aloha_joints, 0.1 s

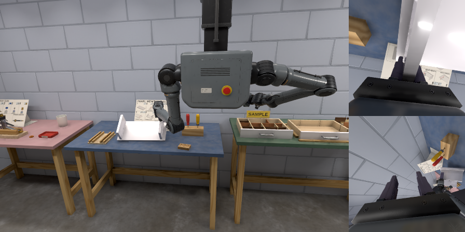R joints 41 77 -82 130 21 -11 3, 480 -178 364, 77 61 -18, -47 35 -81, 50. L joints 11 -5 37 95 -24 -69 -9, 550 428 153, 58 4 -81, -7 100 0, 22. Torso joints 568. Base. Camera -1058 20 748, 93 17 -32, 17 -98 -4
[0.187, -0.092, 0.637, 1.663, -0.422, -1.202, -0.161, 0.24, 0.716, 1.337, -1.423, 2.263, 0.358, -0.188, 0.060, 0.53, 0.568, 0.000, 0.000, 0.000]

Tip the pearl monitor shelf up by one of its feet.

[0.141, -0.202, 0.789, 1.771, -0.610, -1.048, -0.157, 0.00, 0.715, 1.334, -1.423, 2.262, 0.359, -0.189, 0.059, 0.53, 0.568, 0.000, 0.000, 0.001]
